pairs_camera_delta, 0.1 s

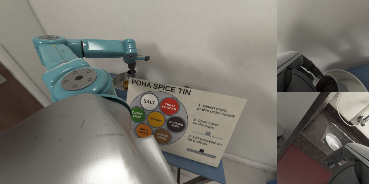R 518 572 -9, 0 71 70, 90 31 -31, 96, tips 15 -12 123, 21 106 124, 4 106 125. L -42 -127 713, 1 71 70, 17 69 -70, 35, tips 15 -12 124, 15 -81 125, 6 -45 63. Base. Head 68 45. Camera 1397, 0 -71 -71

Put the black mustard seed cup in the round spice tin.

R: position x=+0 y=+0 z=+0 | L: position x=+2 y=-6 z=+12 rotation rx=+0.0 ry=-7.4 rz=-6.7 grip=-15 thumb thumb_x=+0 thumb_y=-10 thumb_z=-1 index index_x=+0 index_y=+11 index_z=-1 middle middle_x=+0 middle_y=+0 middle_z=+0 | base forward=+0 left=+0 turn_left=+0.0
